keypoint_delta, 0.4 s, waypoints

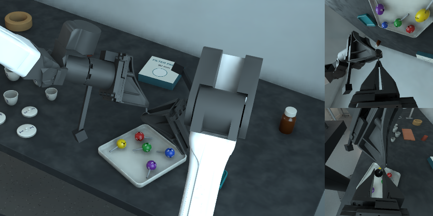R 28 725 903, -77 57 28, 40 9 91, 22. L 16 707 916, 89 36 28, -43 51 74, 3. Camera 852, 5 61 79, 100 -8 0

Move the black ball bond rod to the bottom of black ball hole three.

R500499500501500506497498497 L500502499502498495498503502
